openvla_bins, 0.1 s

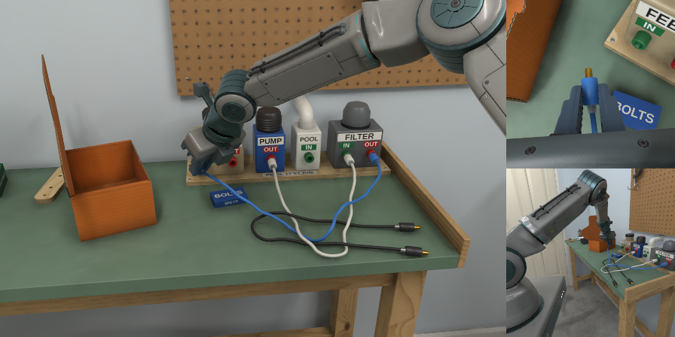R -109 -3 911, -38 52 76, 74 -32 59, 16. Camera 1333, -1 -89 -46

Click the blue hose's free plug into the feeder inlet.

129 128 133 128 141 135 0
